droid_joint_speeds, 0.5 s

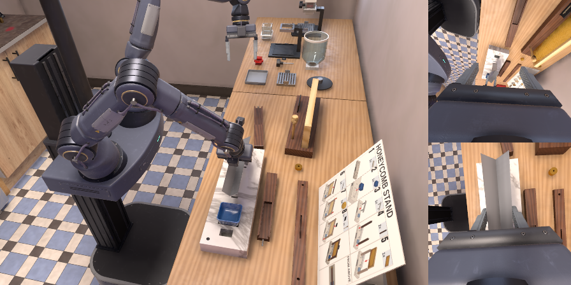R joints -13 49 -4 93 18 38 85, 503 -15 152, -1 47 -88, 100 0 -1, 52. L joints 1 20 -36 82 20 80 65, 451 372 339, 11 -44 -89, 97 23 0, 93. Torso joints 577. Base. Camera 671 -834 981, -22 72 -66, 97 23 -6

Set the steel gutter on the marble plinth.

[0.01, 0.02, 0.01, -0.01, 0.00, 0.00, -0.02, 0.57, 0.00, 0.00, 0.00, 0.00, 0.00, 0.00, 0.00, 0.15, 0.000, 0.000, 0.000, 0.000]
